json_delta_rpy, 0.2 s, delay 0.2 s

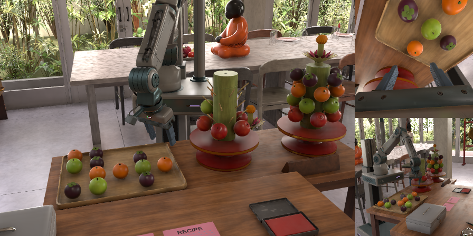R 530 45 135, -30 16 -94, -52 -86 2, 69. Base. Camera 1507 182 590, -93 -8 -37, -8 100 -2

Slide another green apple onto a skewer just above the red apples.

{"arm": {"position": {"x": 2.4, "y": -19.6, "z": -15.3}, "rotation": {"roll": -1.9, "pitch": -3.4, "yaw": -1.8}}}
